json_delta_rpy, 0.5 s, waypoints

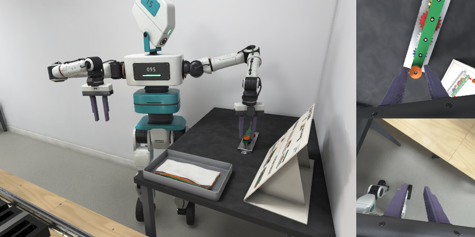R 382 -204 183, 0 -1 -100, 4 -100 1, 40. L 327 496 79, 0 0 -100, -8 100 0, 42. Base. Camera 1315 287 538, -93 -12 -35, -11 99 -3

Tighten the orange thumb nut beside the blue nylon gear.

{"right": {"position": {"x": 0.6, "y": 0.4, "z": 0.2}, "rotation": {"roll": 0.1, "pitch": 0.0, "yaw": 0.2}}, "left": {"position": {"x": 0.3, "y": 0.1, "z": 1.1}, "rotation": {"roll": 0.0, "pitch": 0.1, "yaw": 54.2}}}
